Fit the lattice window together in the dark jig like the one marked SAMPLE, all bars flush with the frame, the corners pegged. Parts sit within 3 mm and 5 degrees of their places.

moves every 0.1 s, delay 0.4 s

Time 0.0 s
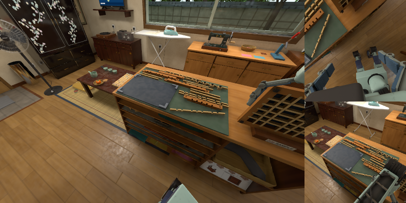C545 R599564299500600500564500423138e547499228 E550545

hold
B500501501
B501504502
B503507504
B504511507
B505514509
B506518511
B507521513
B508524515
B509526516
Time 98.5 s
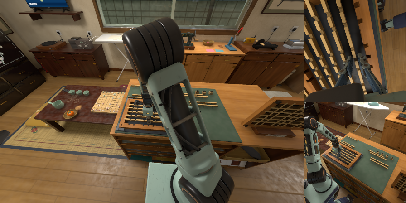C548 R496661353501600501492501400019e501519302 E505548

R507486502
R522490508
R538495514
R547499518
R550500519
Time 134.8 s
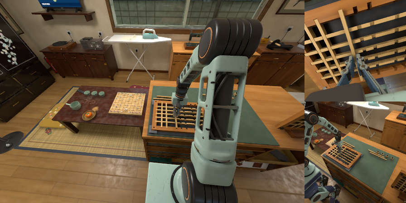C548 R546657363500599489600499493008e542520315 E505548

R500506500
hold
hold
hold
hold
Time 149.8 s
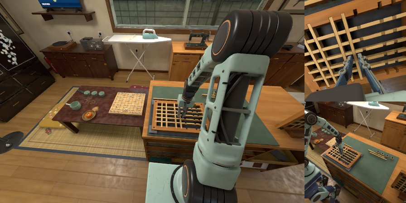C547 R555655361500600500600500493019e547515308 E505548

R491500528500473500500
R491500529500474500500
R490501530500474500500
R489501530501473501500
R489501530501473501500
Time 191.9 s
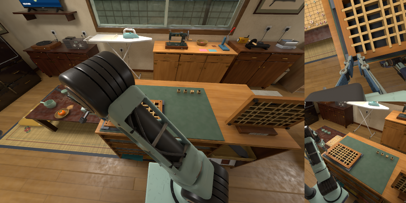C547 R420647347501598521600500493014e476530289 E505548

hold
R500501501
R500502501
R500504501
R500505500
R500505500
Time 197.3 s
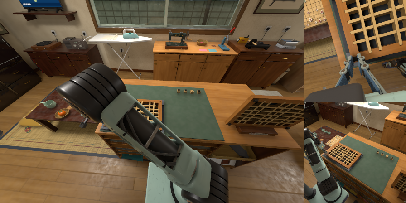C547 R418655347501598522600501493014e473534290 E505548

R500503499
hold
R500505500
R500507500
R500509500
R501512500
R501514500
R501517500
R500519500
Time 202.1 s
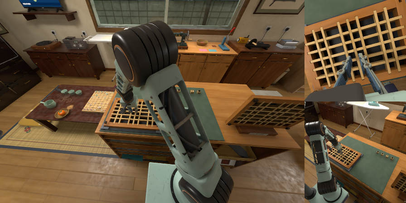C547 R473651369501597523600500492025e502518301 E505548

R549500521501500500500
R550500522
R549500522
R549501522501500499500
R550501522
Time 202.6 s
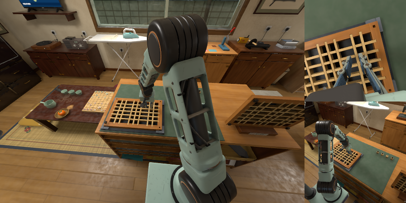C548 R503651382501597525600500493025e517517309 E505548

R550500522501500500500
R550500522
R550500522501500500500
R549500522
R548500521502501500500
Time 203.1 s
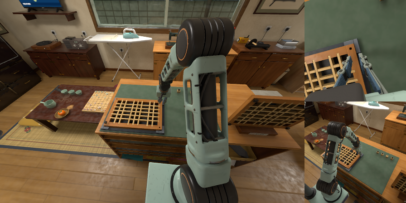C548 R527651393502597526600500493025e533520315 E505548

R549500522
R549500522501500499500
R549500521
R549500521501500500500
R549500522502500500500
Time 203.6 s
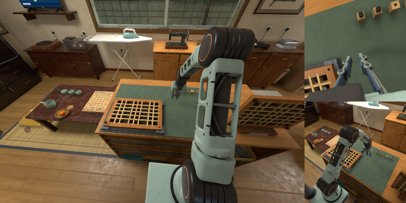C548 R555651405502596528600501492025e550526321 E505548

R550501522
R549501522
R549500522502500500500
R548500521
R547500520
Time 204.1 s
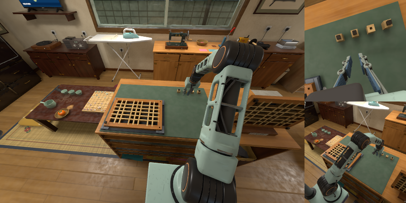C548 R582651417502596529600500492025e565538326 E505548

R541500519
R531500515502500499500
R521499510
R510499504
hold
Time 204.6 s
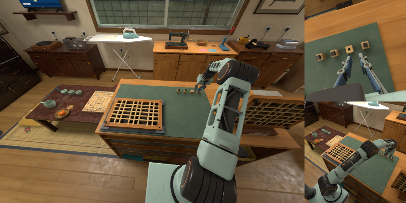C548 R608652428501595530600501493025e578557331 E505548

hold
hold
hold
R499503502
R499507504
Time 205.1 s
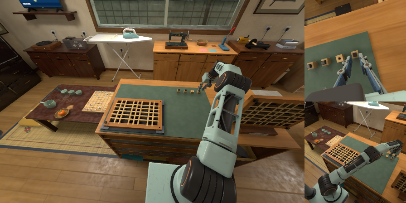C548 R616652431502595531600500493025e580562332 E505548

R500511505
R501511504
R501511503
R501508503
R500505502
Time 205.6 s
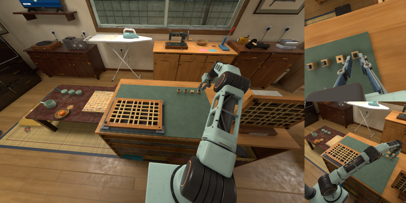C548 R616654432502595531600500493025e579565333 E505548

R500502501
hold
hold
hold
hold
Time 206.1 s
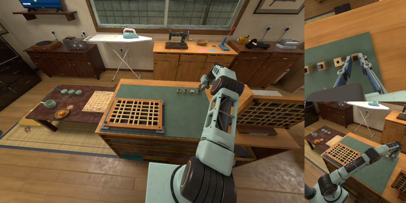C548 R616658434502595531600500493025e579570334 E505548

R500500500499500500475
hold
hold
hold
hold
hold
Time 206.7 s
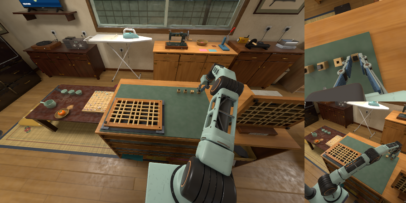C548 R616658434502595531600500493017e579571335 E505548

R500494500
R500482500
R500474500
R500475500
R500480500
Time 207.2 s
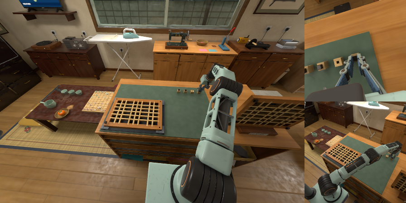C548 R616657434502595531600500493014e579570334 E505548

R500487500
R491491499
R475494497
R460494494
R452497493
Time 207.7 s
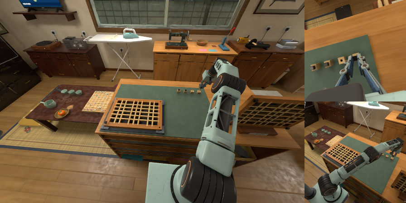C548 R616646434502595531600500493014e578565333 E505548

R448499493500500500500
R447500493
R448500492
R449500492
R449500493
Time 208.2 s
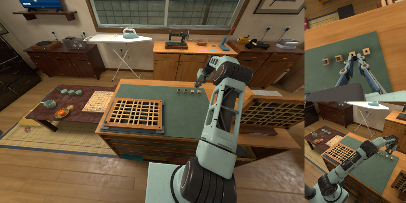C548 R595644431503595531600500492014e569547330 E505548

R448500493
R448500493
R448500492e475490497
R447500493e474491497
R448500493500500500500e472493497
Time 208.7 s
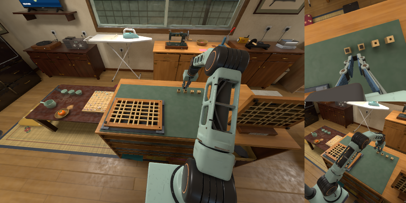C548 R566644427503595531600500493014e554536328 E505548

R447500493e471494497
R448501492
R449500493
R449500493
R447500493
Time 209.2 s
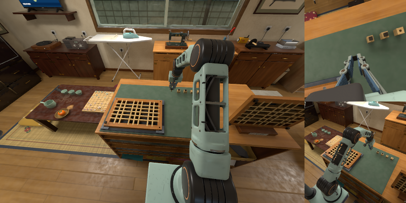C548 R540643424503595531600500492014e539531326 E505548

R447500493
R448500492
R448500492
R448500493
R447500493
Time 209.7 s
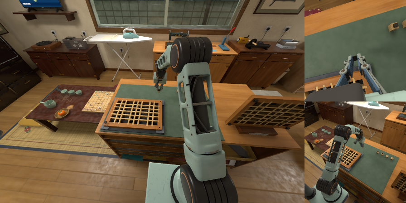C548 R512644420503595531600500492014e523531325 E505548

R448500493
R449500493
R449501493501500501500
R447500492
R447500492
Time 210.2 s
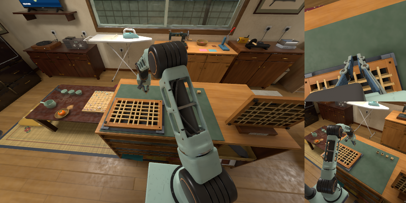C548 R483644416503595531600500492014e507535322 E505548

R447500493
R449500493
R447500493
R449502493
R453505493
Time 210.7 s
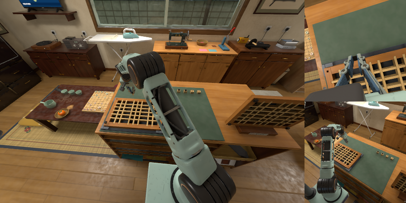C547 R454644412503595532600500492014e492543321 E505548

R463509495
R478514497
R492513500
R497505500
R499500500
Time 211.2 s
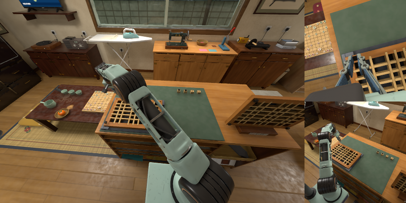C547 R426646408503595532600500492014e479561320 E505548

hold
hold
R500500500
R500501500
R500503500
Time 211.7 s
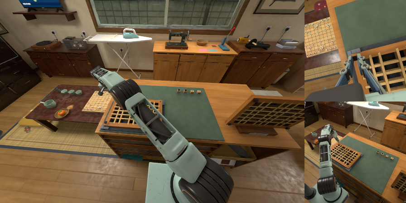C548 R423649408502595532600500492014e478564320 E505548

R500504500
R500505500
R500506500
R500506500
R500507500
R500510500
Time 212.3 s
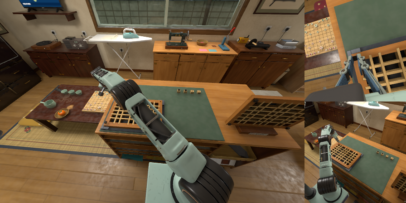C548 R423651408502595532600500492014e478565321 E505548

R500512500
R500512501
R501510500
R500512500
R500512500
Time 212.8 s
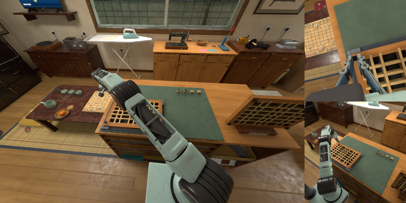C547 R423653408502595532600500492014e477566321 E505548

R500513500
R500515500
R500517500
R500520500
R501522500
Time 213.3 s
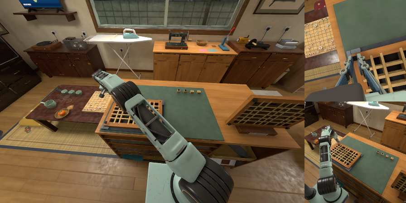C547 R423654409502594533600501492014e477567321 E505548

R501524499
R501525499
R500527499
R501529499
R501531499
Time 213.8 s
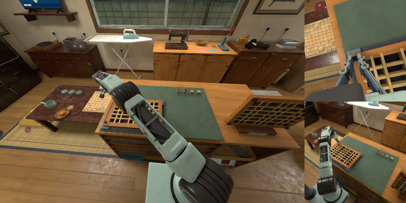C547 R422654409502594534600501492014e476567322 E505548

R498504502500500500500
hold
R498504502499500500500
hold
hold
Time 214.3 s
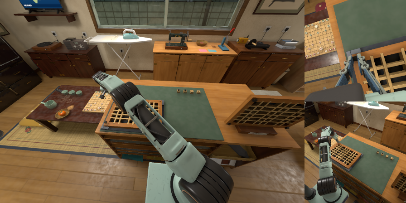C547 R423655409502594535600501492014e476566320 E505548

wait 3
R498506502
R498508502
R498511502
R498513502
R498515502
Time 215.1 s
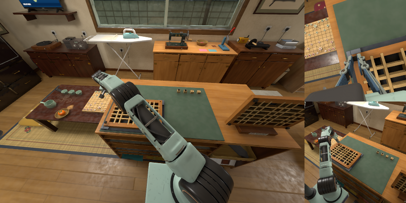C547 R423655409503594534600500492014e476567321 E505548

R498517502
R498520503
R498522503
R498524503
R498527503
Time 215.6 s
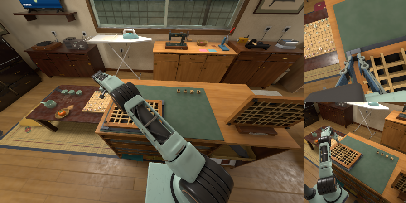C547 R422655409502594534600500492014e476568321 E505548

R499523502
R499503502500500500500
hold
hold
hold
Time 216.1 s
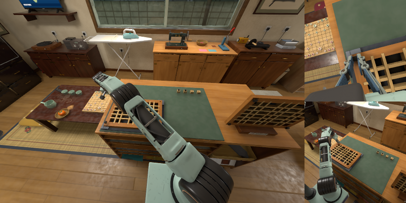C547 R423657409503594534600500492014e476570322 E505548

hold
R500501500500500500500
hold
hold
hold
R500501501500500500511
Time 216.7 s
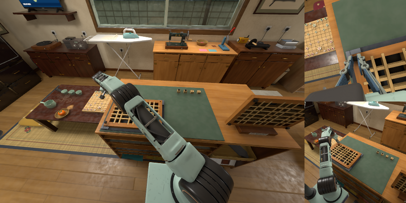C547 R423657409503594533600500492014e476569321 E505548

hold
hold
hold
R500500500
R500494501501500500500
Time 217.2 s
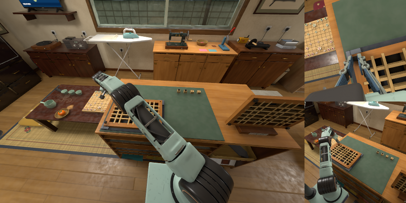C547 R423657409503594533600500492025e476569321 E505548

R500488501
R500484500
R500488500499500501500
R500494500495499504500
R501499501492498507500
R502503501491498509500
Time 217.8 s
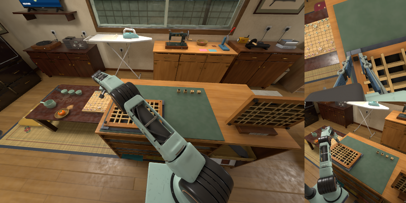C547 R423653409503594534600500492026e477566320 E505548

R502503500491498509500
R501501500493498506500
R501500501495499504500
hold
hold
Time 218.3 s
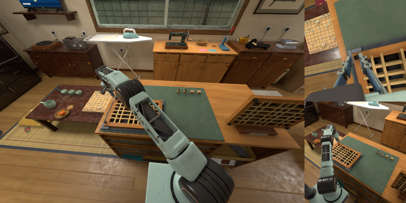C548 R423652409492597523599510494025e483566326 E505548

hold
R499500499500500500474
hold
R500499499
R500501499
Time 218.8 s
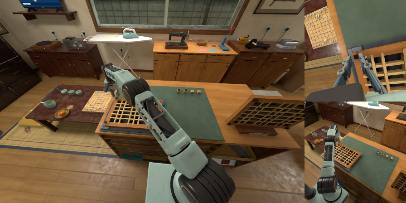C547 R424652409487598517599514495025e485568328 E505548

R500504500
R500506500
R500506500
R500505500
R500505500
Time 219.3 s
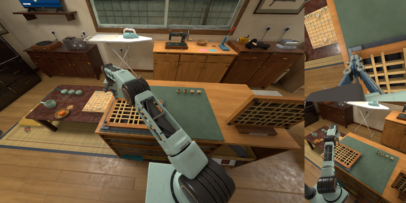C547 R424652409487598517599514495000e485568328 E505548

R500505500
R500507500
R500509500
R500511500
R500513501
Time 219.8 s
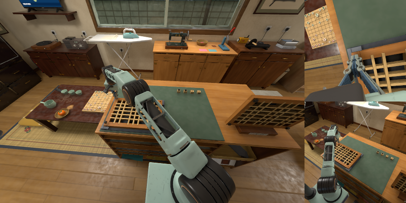C547 R423654409487598517599515495000e485569328 E505548

R500513501
R500515501
R500517501
R500520501
R500522501
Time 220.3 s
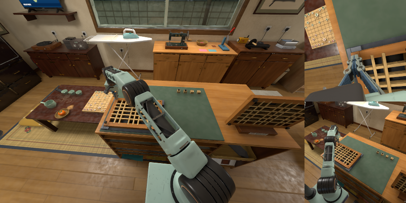C547 R423655409486597518599515495000e484569329 E505548

R500524501
R500527501
R500529501
R498505503499500500500
R499505502499500499500
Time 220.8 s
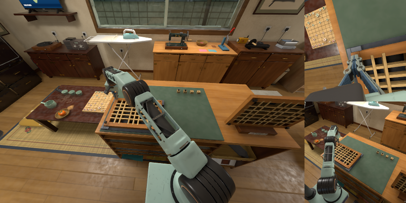C547 R423656410486597518599515495000e484570330 E505548

hold
R500506500
hold
hold
R501505499500500499526
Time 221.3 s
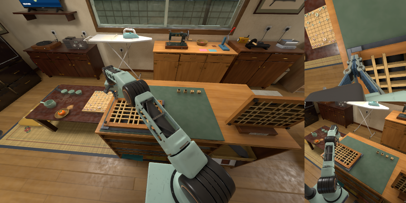C547 R423655409486598517599515495000e485570329 E505548

R501501498
R502496497
R502493497
R505490500
R519493504
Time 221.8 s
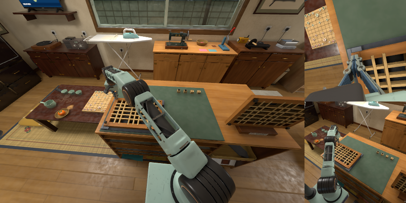C547 R424655408487598518599514495013e485569328 E505548

R536498508499500499500
R548500510
R552501511499500498500
R554500512
R553501512500500498500
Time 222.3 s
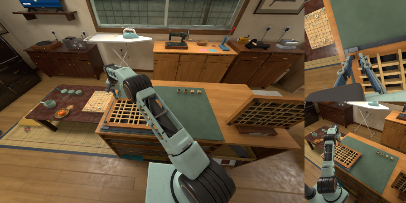C548 R435652410488598517599513495026e490560328 E505548

R554501511
R552500511499501498500
R553500512
R555501512500500498500
R553501512500500498500
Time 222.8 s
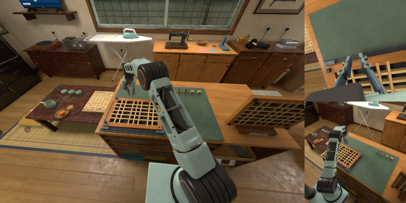C548 R461652415490598517599511495026e504549331 E505548

R553500512
R553501511499501498500
R554501512
R553501512500500498500
R554501512500500498500
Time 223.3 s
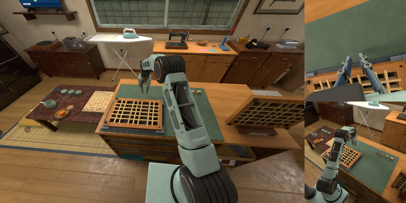C548 R491652422493598516599508494026e519546334 E505548

R554501511500500498500
R553501512500501498500
R554500512500501498500
R553500512499500498500
R554500512500500498500
